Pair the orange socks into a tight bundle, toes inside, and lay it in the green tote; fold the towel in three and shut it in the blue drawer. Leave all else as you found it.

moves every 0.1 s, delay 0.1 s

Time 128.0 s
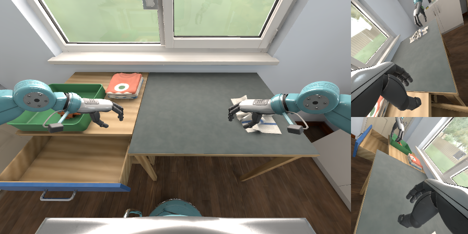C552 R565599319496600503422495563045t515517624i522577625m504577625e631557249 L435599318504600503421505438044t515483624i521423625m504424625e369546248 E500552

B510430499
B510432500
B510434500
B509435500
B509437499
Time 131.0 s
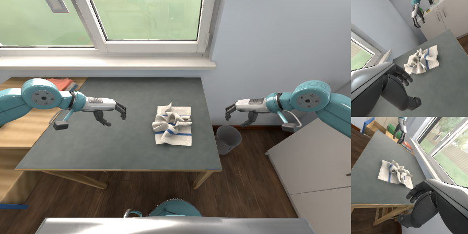C552 R561601324497600504419495558045t515517624i522577625m504577625e630560252 L438601323503600504418505443044t515483624i521423625m504424625e370547252 E500552

R466516535503486498500 L529516536504513502500
R466515533504486498500 L529515534504514502500
R466516534504486498500 L528516535504514502500
R466517534504487498500 L528517536504513502500
R466517534504487498500 L528517535504513502500
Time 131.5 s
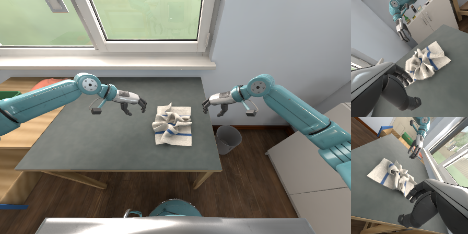C552 R541611344499599510406496533045t515517624i522577625m504577625e606574277 L455611344501599510405504468044t515483624i521423625m504424625e388557277 E500552

R466516534504487498500 L528516534504513502500e542509532
R467516534504486498500 L528516535504513502500e547507530
R468517533504487498500 L527517535504513502500e552507527
R469518531504488498500 L525517533504512502500
R474519524503491498500 L520519526504509502500
